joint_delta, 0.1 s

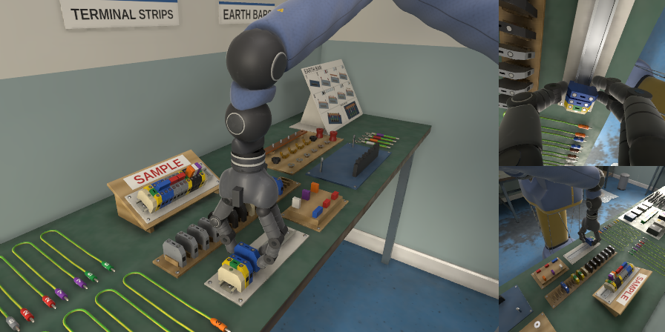R joints 115 30 -116 131 -66 8 -9, 560 -96 51, -1 0 -100, -96 -29 0, 45, tips 0 -35 177, 15 27 177, -15 37 178. Torso joints 573. Camera 203 308 473, 60 -68 -41, -75 -66 1

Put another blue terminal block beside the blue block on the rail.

R495493501497501497499485t500508498i500500500m500490498
